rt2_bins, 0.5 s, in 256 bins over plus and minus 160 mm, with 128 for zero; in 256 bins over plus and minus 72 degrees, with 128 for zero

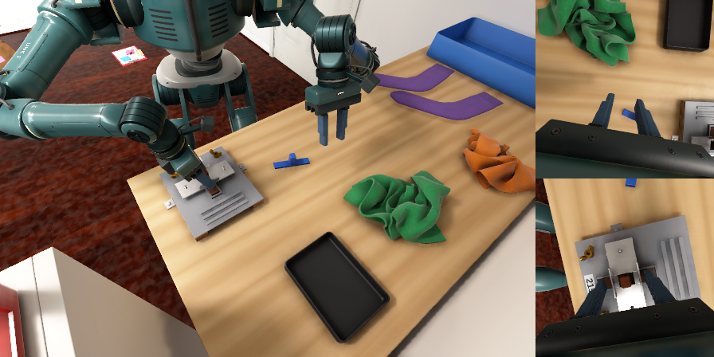R 414 -51 50, -10 32 -94, 94 33 1, 66. L 447 257 126, 34 5 -94, 17 -99 0, 36. Base. Camera 817 -14 539, -57 18 -80, 27 96 2

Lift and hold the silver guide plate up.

0 128 128 125 128 128 128 167 128 128 128 128 128 128 171 128 128 128
